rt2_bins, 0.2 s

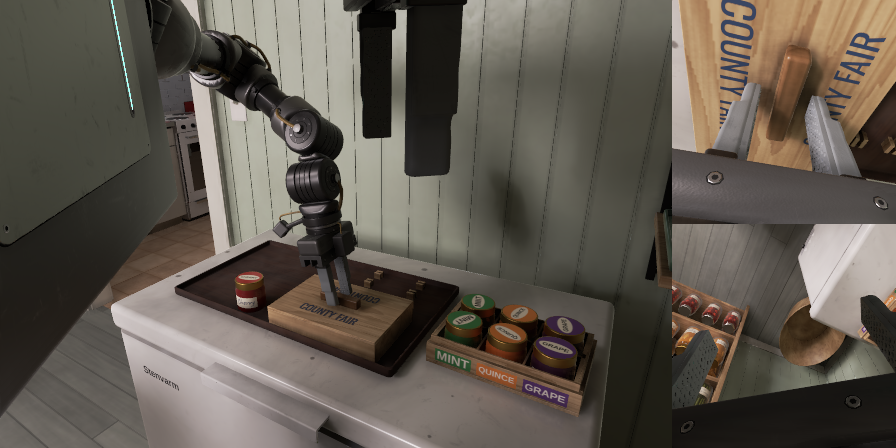R 316 -16 418, 0 0 -100, 0 100 0, 110. L 321 417 69, 16 -13 -98, 64 77 0, 36. Camera 250 -279 459, 9 93 -34, 99 -11 -4

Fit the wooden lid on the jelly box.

0 128 128 128 128 128 128 0 128 128 128 128 128 128 172
